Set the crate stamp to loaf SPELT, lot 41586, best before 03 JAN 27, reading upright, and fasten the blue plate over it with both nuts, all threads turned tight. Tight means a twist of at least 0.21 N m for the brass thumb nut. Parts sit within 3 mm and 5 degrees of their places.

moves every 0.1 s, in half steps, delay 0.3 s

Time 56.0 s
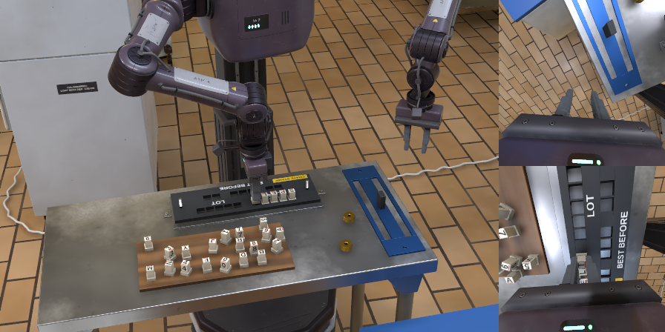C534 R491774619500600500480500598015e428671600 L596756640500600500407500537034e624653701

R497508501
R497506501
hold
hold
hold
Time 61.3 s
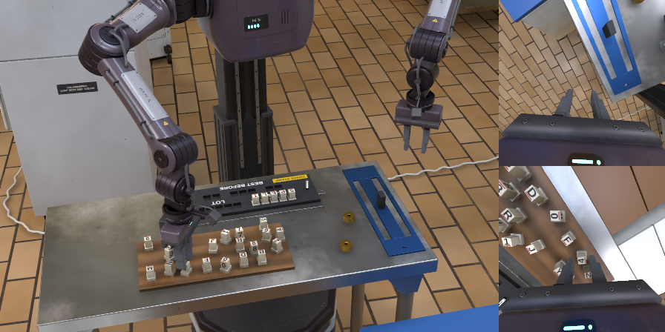C534 R451773555500600500468500405028e413660604 L596755640500600500407500537034e624653701

hold
R499498502498502499472
hold
R497498501500500500500
hold
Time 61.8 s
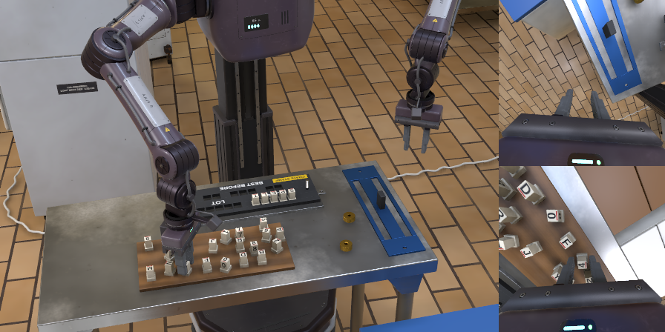C534 R451776555500600500468500405028e415662603 L596755640500600500407500537034e624653701

hold
hold
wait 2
R501486503
R501470503
R500448504500502500500
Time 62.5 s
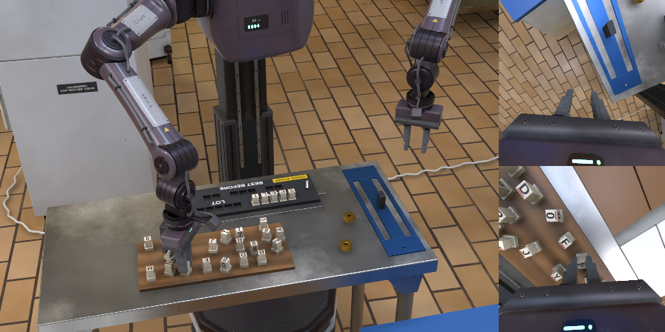C534 R451776555500600500468500405015e414662603 L596755640500600500407500537034e624653701

R501434512500508500500
R507446523500526500500
R516468541500546500500
R526486561500570500500
R533496580503592499500
